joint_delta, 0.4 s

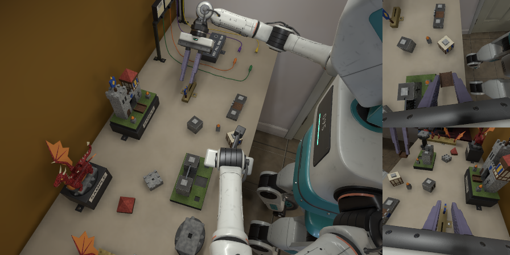R joints 67 38 -43 55 -79 94 -76, 591 -225 950, 3 72 -70, 100 -4 1, 29. L joints 113 45 -116 128 -79 49 -9, 354 61 922, 3 -42 -91, -100 -8 0, 35. Torso joints 335. Base. Camera 349 446 1715, 17 -51 -84, -95 -31 0

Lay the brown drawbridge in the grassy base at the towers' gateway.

L530510476537397492747465
